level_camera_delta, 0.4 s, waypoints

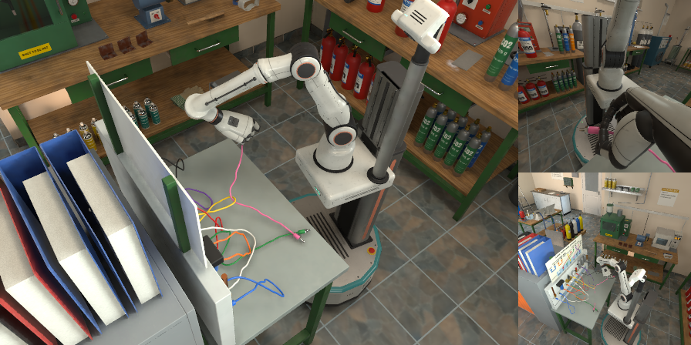R -35 1214 1236, 16 87 47, 95 0 -33, 0, tips 26 56 155, 29 74 158, 9 64 89, -15 62 79, -31 59 72. Base. Camera 1409, 1 77 64, 100 -1 0

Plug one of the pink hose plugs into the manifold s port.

R468466560501488500500t500513492i500487491m500500500r500500500l501499500 B500500500
